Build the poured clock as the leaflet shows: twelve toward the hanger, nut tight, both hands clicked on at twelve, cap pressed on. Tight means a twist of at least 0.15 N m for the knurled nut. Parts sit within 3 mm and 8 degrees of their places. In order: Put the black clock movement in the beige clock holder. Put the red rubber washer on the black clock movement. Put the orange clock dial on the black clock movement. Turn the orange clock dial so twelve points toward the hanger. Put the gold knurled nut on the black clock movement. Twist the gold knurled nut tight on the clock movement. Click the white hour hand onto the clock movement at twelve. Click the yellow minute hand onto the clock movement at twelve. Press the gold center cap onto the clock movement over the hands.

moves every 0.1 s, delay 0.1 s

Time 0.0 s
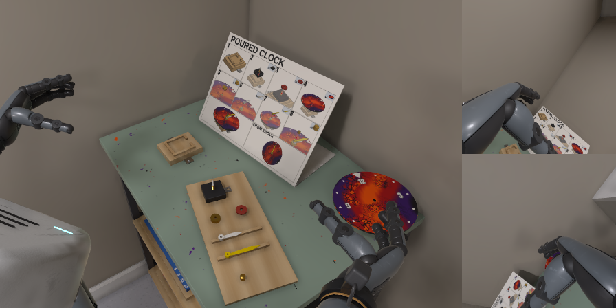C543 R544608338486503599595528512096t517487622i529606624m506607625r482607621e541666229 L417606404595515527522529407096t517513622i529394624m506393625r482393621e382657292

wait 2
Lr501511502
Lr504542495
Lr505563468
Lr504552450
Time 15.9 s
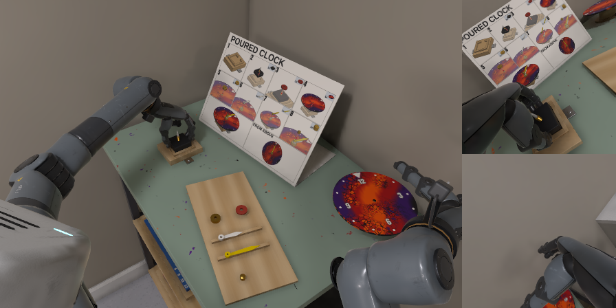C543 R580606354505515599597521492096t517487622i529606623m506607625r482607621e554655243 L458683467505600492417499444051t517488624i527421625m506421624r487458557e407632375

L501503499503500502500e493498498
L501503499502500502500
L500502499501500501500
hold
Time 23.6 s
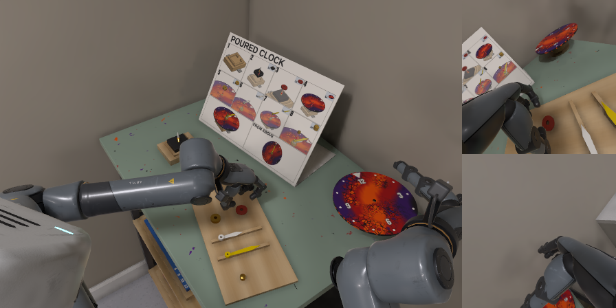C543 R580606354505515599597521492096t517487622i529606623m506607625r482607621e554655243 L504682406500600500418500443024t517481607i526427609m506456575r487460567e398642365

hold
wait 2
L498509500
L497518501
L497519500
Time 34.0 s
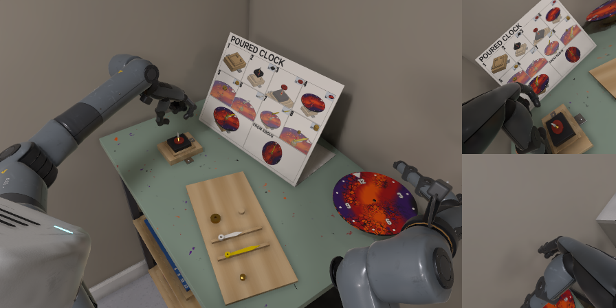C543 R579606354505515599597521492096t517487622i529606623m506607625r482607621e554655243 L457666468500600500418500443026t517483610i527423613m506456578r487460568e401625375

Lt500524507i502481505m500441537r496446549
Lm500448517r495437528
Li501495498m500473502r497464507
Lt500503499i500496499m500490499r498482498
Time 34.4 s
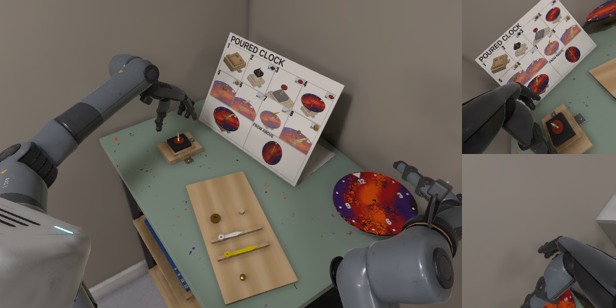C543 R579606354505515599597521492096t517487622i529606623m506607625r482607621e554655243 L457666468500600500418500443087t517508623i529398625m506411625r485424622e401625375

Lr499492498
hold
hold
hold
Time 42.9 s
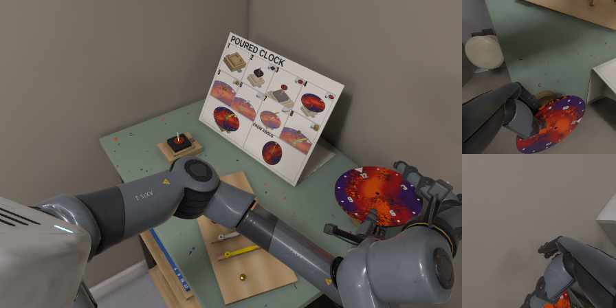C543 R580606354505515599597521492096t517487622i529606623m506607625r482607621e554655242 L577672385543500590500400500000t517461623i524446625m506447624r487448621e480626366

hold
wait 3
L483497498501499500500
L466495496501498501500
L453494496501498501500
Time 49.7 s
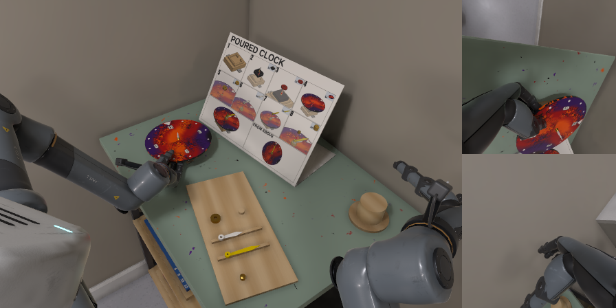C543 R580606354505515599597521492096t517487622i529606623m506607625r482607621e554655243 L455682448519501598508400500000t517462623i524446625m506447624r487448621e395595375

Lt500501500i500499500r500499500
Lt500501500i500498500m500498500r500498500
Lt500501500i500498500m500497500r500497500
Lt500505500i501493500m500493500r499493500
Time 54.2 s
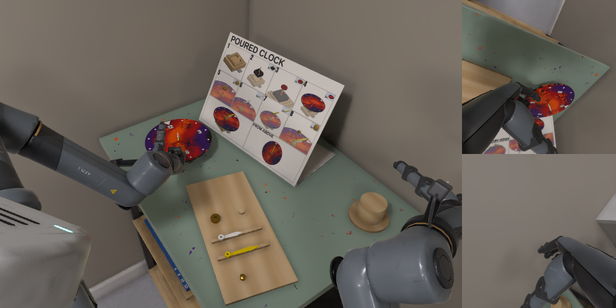C543 R580606354505516599597521492096t517487622i529606623m506607625r482607621e554655243 L456662440499492600483402492062t517507623i528401625m506456575r487460567e392586371

L513488517504486477500
L513488516504486477500
L512489515503486477500
L511490514502486477500
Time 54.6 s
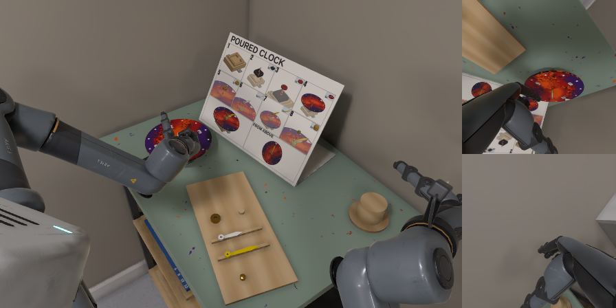C543 R579606354505515599597521492096t517487622i529606623m506607625r482607621e554655243 L462656449471491595450416477061t517506624i528401625m506456575r487460567e396591375

L510490513502486477500e512506507
L509491512502485477500
L508491512502485477500
L506493511502486477500
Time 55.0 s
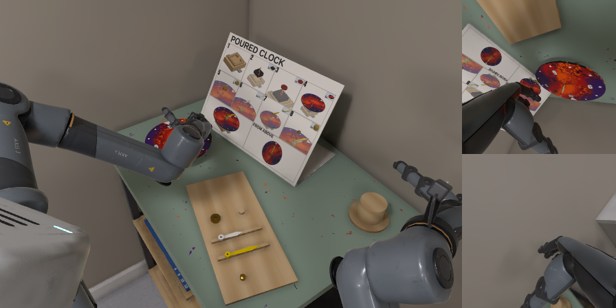C543 R579606354505515599597521492096t517487622i529606623m506607625r482607621e554655243 L465653454452500588433435463061t517506624i528401625m506456575r487460567e400594378

L506494510502486477500
L505495509502486477500
L504495510502485477500
L503496509501485478500
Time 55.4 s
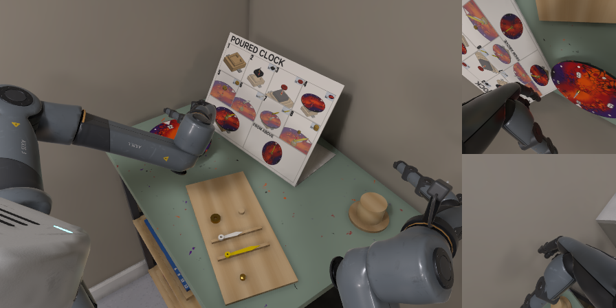C543 R579606354505515599597521492096t517487622i529606623m506607625r482607621e554655243 L467650459436519574425466443061t517506624i528401625m506456575r487460567e404597380

L502497509501485478500
L501498508501485478500
L500498508501484478500
L499500507501484478500e505500502
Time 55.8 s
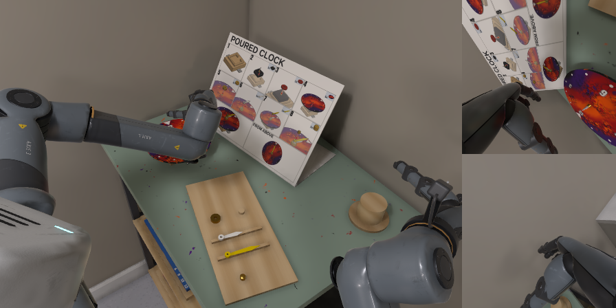C543 R580606354505515599597521492096t517487622i529606623m506607625r482607621e554655243 L468650462430541559433492426061t517506624i528401625m506456575r487460567e407599381

L498501507501484478500e506500502
L497502507500483478500
L496503506500483479500
L495504506500483479500
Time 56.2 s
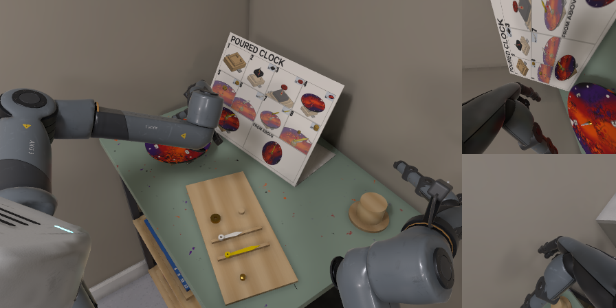C543 R580606354505515599597521492096t517487622i529606623m506607625r482607621e554655243 L467651465435563542454512412061t517506624i528401625m506456575r487460567e409600382

L494506505500482480500
L494507504500481480500
L493508504500481481500
L492509504500480481500
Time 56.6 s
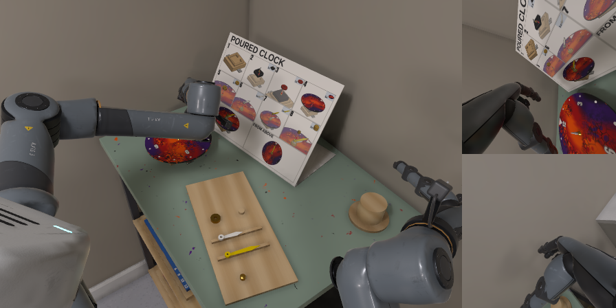C543 R580606354505515599597521492096t517487622i529606623m506607625r482607621e554655243 L465654466448581527485522404061t517506624i528401625m506456575r487460567e410602383

L491511503499480482500
L490512502499480482500
L490513502499479482500
L489515501499478483500
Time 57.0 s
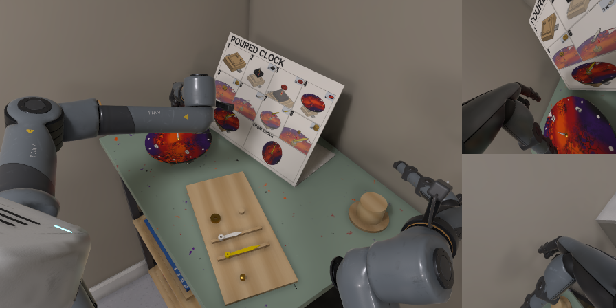C543 R580606354505515599597521492096t517487622i529606623m506607625r482607621e554655243 L462660467467593513520521404061t517506624i528401625m506456575r487460567e411605383

L489517499498478485500
L489517498498479486500
L490516498498481488500e500503500
L492513499498484490500e501502500
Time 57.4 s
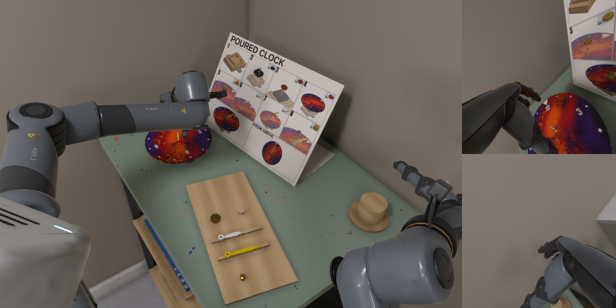C543 R580606354505515599597521492096t517487622i529606623m506607625r482607621e554655243 L458667467487599503554510416061t517506624i528401625m506456575r487460567e411608383

L495510500498487492500e502503500
L498507500499491495500
hold
hold
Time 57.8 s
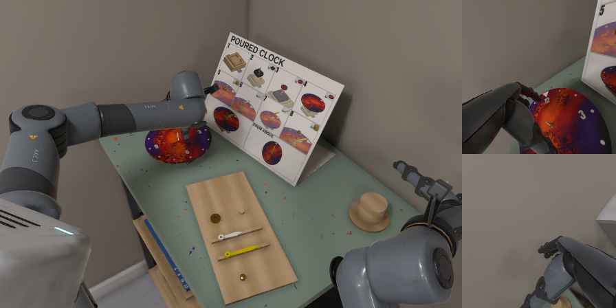C543 R579606354505515599597521492096t517487622i529606623m506607625r482607621e554655243 L456672466500600500570500428061t517506624i528401625m506456575r487460567e411609383

hold
hold
L500509498
L501517496
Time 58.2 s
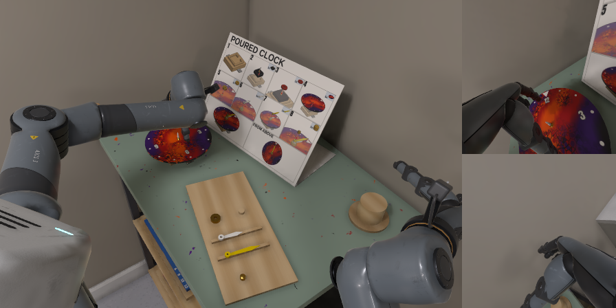C543 R579606354505515599597521492096t517487622i529606623m506607625r482607621e554655243 L456672466500600500570500429061t517506624i528401625m506456575r487460567e412609383

L501518496
L501513498500502499500
L500506499500513499500
L498501500500526500500
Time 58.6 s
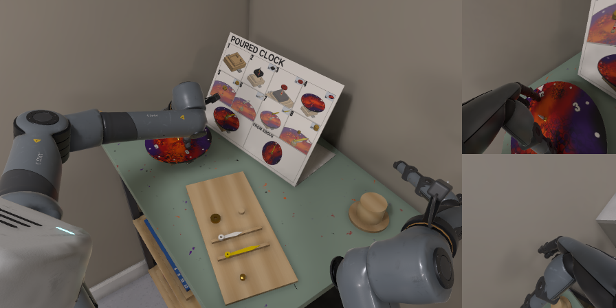C543 R580606354505516599597521492096t517487622i529606623m506607625r482607621e554655243 L457679465500600500568500426061t517506624i528401625m506456575r487460567e412612383

L498501501500532500500
L498501502500532500500
L499501502499531500500
L499501502499529500500
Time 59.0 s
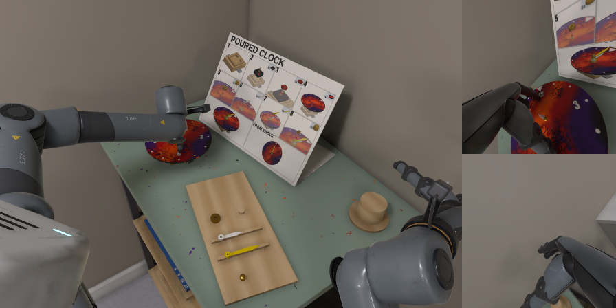C543 R579606354505515599597521492096t517487622i529606623m506607625r482607621e554655243 L456679466499600500529500404061t517506624i528401625m506456575r487460567e403606380

L500501502500528499500
L500501502500528499500
L500501502500528499500i500501501
L499501502499528500500
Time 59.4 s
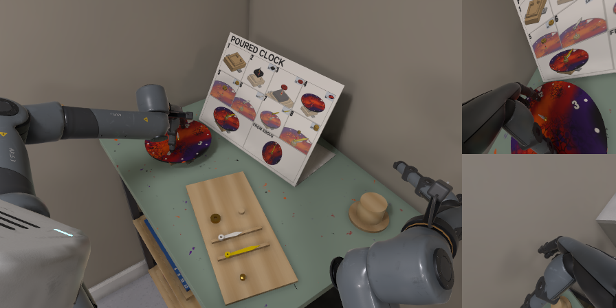C543 R579606354505515599597521492096t517487622i529606623m506607625r482607621e554655243 L456679467500600500486500401062t517506624i528401625m506456575r487460567e398601377

L499501502499528500500
L500501502500527500500
L500501503500527500500i500502500
L501501503500526501500t499500500
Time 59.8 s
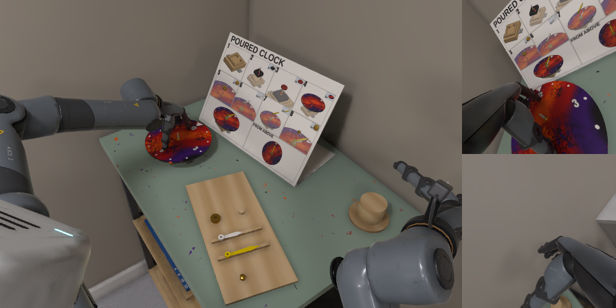C543 R580606354505515599597521492096t517487622i529606623m506607625r482607621e554655243 L456679467500600500448500415062t517506624i528401625m506456575r487460567e397599377

L502501501500517500500
hold
hold
hold
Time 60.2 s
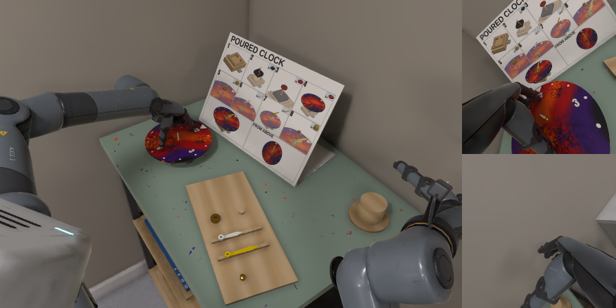C543 R579606354505515599597521492096t517487622i529606623m506607625r482607621e554655243 L457679468500600500432500427062t516507624i528402625m506456575r487460567e399601378

hold
L500502499500504501500t501500500e503499502
L500502499500507501500
hold
L500502499499502500500
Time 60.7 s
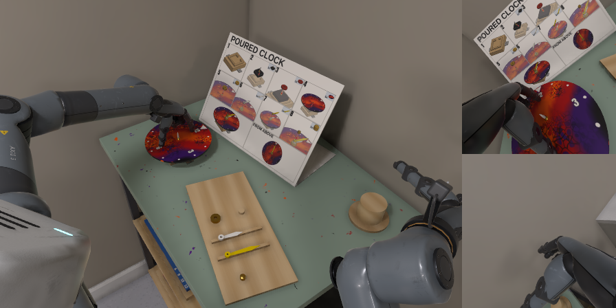C543 R579606354505515599597521492096t517487622i529606623m506607625r482607621e554655243 L457679468500600501428500430062t516507624i528401625m506456575r487460567e400600378

hold
Li500501500
Lt501499500
hold
hold
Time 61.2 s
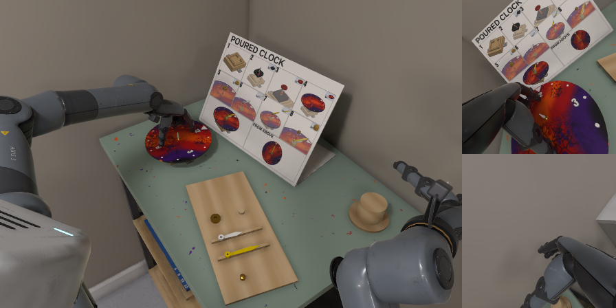C543 R579606354505515599597521492096t517487622i529606623m506607625r482607621e554655243 L457679468500600500427500431062t516506624i528401625m506456575r487460567e400601378

hold
L501487499t500494500i499507500
L502473496t500489499i499512497
L507471483501499500500t500488494i499512494
L513479467500498500500t500488488i499512487
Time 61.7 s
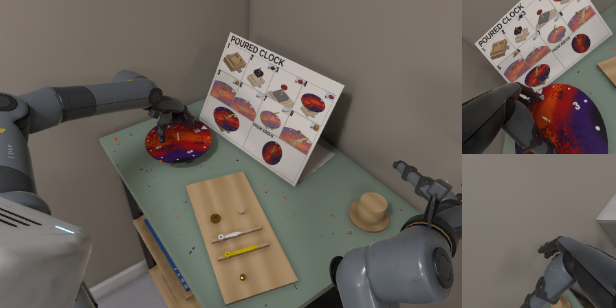C543 R580606354505516599597521492096t517487622i529606623m506607625r482607621e554655243 L457674467500600500427500431052t517501624i528408624m506456575r487460567e399598377

L517488457500498500500t500488486i499512487
L519495454500498500500t500490490i499511491
L520502453499498500500t500495499i500502499
L520505453499498499500t501488496i499511495m500500497r500500498
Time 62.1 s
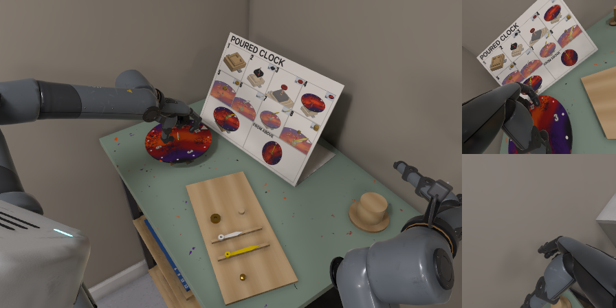C543 R579606354505515599597521492096t517487622i529606623m506607625r482607621e554655243 L464667451499600501429500429028t517485610i527424610m506456575r487460567e393585371

L520507453499498499500t500499498i500502499m500500499r500500499
L519509453m500500501r500500501
L519511454499498500500t500502500i500499501r500500501
L519513455i500499500m500500501
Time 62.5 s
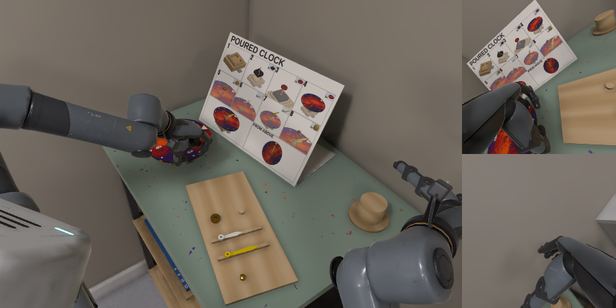C543 R580606354505515599597521492096t517487622i529606623m506607625r482607621e554655243 L473670431499600500431500427021t517480607i526429608m506456574r487460566e391579368

L519515456500498499500
L518516458500498499500
L515517463499498500500
L513518469
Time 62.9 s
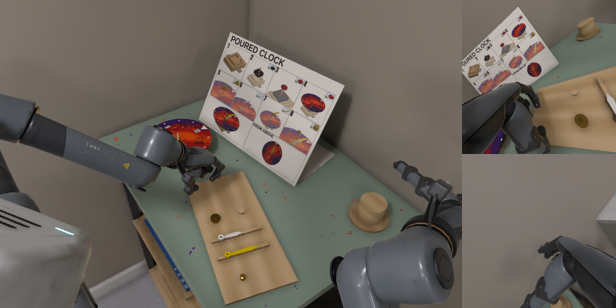C543 R580606354505515599597521492096t517487622i529606623m506607625r482607621e554655243 L481677412500600501434500425021t517479608i526428608m506456575r487460567e391582369

L511517475500499500500
L508514481
L504508489
hold
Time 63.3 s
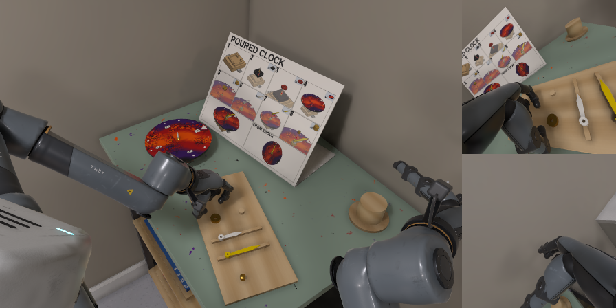C543 R580606354505516599597521492096t517487622i529606623m506607625r482607621e554655243 L486683402499600500435500424021t517479608i526428608m506456575r487460567e392591372

hold
hold
hold
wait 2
L502511500
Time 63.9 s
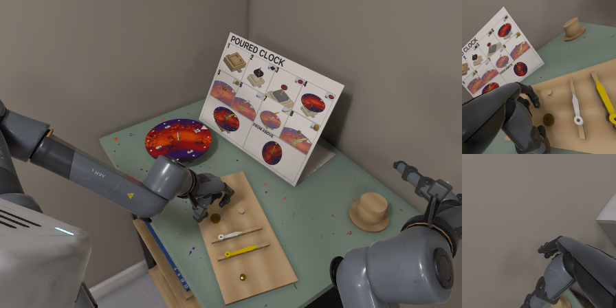C543 R580606354505515599597521492096t517487622i529606623m506607625r482607621e554655243 L486684400499600500435500424021t517479608i526428608m506456575r487460567e392591372

L503521500
L502521500
L500515501
L499508500
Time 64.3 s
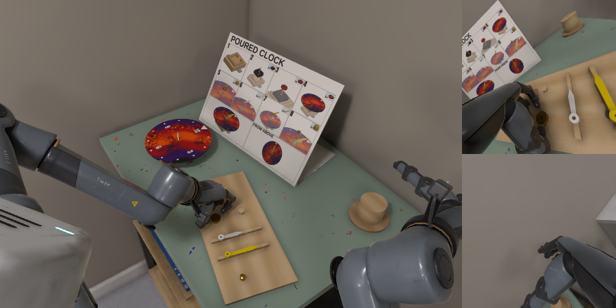C543 R580606354505516599597521492096t517487622i529606623m506607625r482607621e554655243 L487691400499600500435500424021t517479608i526428608m506456575r487460567e393598374

hold
Li500500501
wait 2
L500502499
Li500499501
L500503500
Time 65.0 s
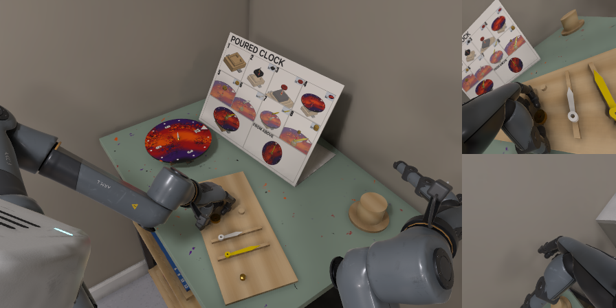C543 R579606354505515599597521492096t517487622i529606623m506607625r482607621e554655243 L487692400500600501435500424020t517479608i526428609m506456575r487460567e393599374

hold
Lt499501500
hold
Lt500497500i500502501
Lt500495501i499504501
hold
Lt500497500i499505500
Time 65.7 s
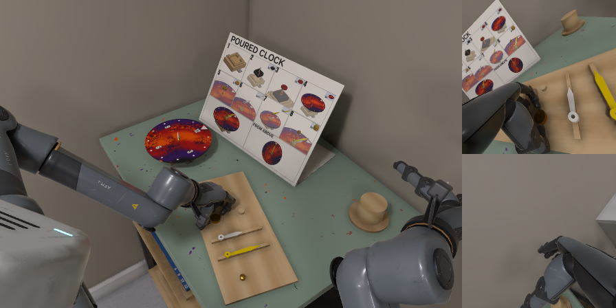C543 R579606354505515599597521492096t517487622i529606623m506607625r482607621e554655243 L487692401500600501435500424018t517478607i526430609m506456575r487460567e393600374

Lt500498500i499505500
Lt500498500
Lt500498500i499504500
L500502500t500501500i500500501
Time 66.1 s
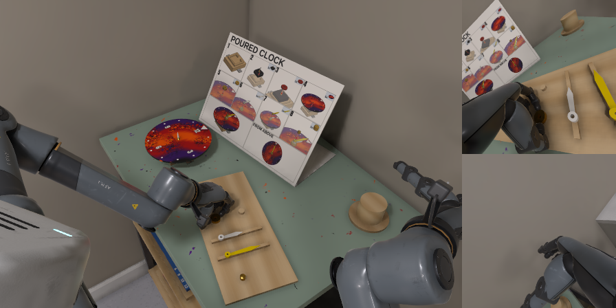C543 R579606354505515599597521492096t517487622i529606623m506607625r482607621e554655243 L487692400500600500435500424012t517475607i526436608m506456575r487460567e393600374

L499500500t501499499i500502499m500500498r500500499
L499497500t501498499i500502499m500500497r500500497
L500494500t501496499i500503499m500500497
L501490500t500497500i500503499m500500497r500500497
L500489500i500504499m500500497r500500497
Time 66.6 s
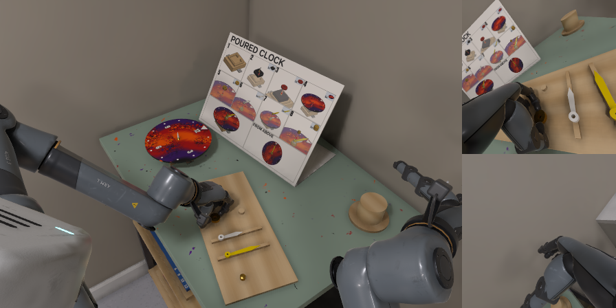C543 R580606354505516599597521492096t517487622i529606623m506607625r482607621e554655243 L487691400500600500435500424011t518474607i525436608m506456572r487460564e393598374

L500489500m500500497r500500497
L500490500t500497499m500500497r500500497
L500493500m500500497r500500497
hold
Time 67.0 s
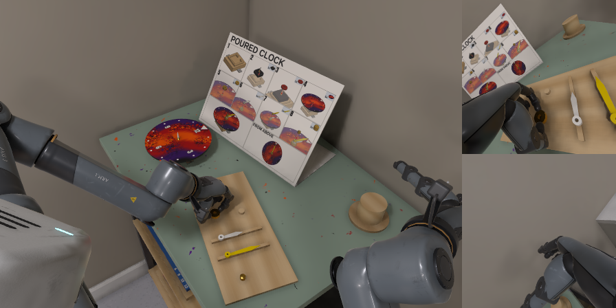C543 R580606354505515599597521492096t517487622i529606623m506607625r482607621e554655243 L487687400499600500435500424010t517473608i525437609m506456569r487460561e392595373

Lm500500498r500499499
hold
hold
L497494508500492500500m500499499r500499499
L493487516500483500500
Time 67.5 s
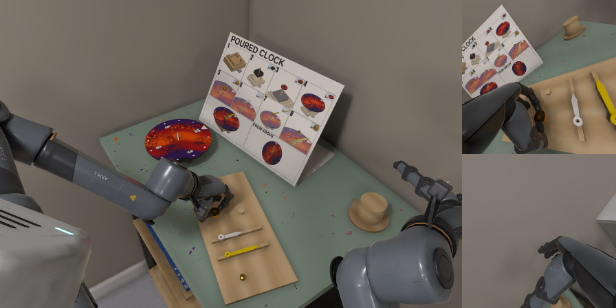C543 R580606354505515599597521492096t517487622i529606623m506607625r482607621e554655243 L487686400499600500435500424010t517473608i525437609m506456566r487459559e392594373

L490482522500477500500
L489480525500475500500
L489479527500473500500
L489479528500473500500
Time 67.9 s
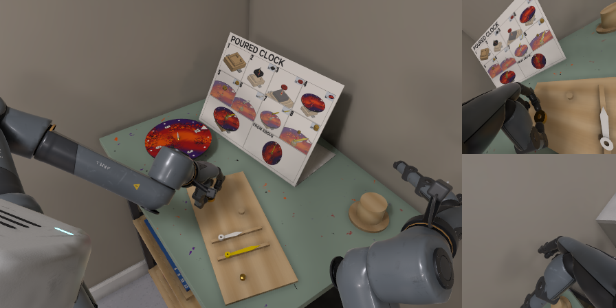C543 R580606354505515599597521492096t517487622i529606623m506607625r482607621e554655243 L483679409500600500461500408011t517473608i525437609m506455565r487458558e393591372

L488483529500473501500
L487487531500473501500e507505506
L486489532501472501500
L486490533501472501500
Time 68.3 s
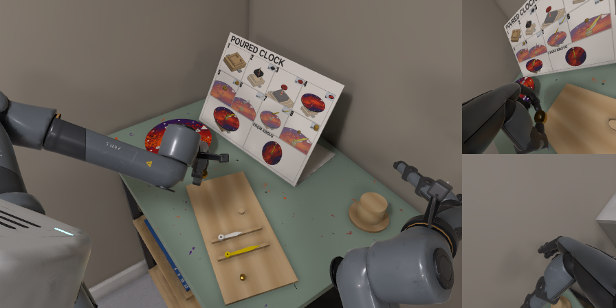C543 R579606354505515599597521492096t517487622i529606623m506607625r482607621e554655243 L478672420500600499496499400011t517473608i525437609m506455565r487458558e395591374

L486493533500473501500
L487495533501473500500
L486498533501473501500
L486500533500473501500
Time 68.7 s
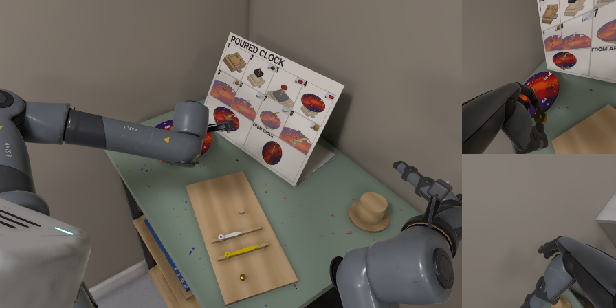C543 R579606354505515599597521492096t517487622i529606623m506607625r482607621e554655243 L471668436501600500541499409011t517473608i525437609m506455565r487458558e400597378

L486500534500473501500
L486500534501473501500
L486501532501474501500
L487503530501475500500
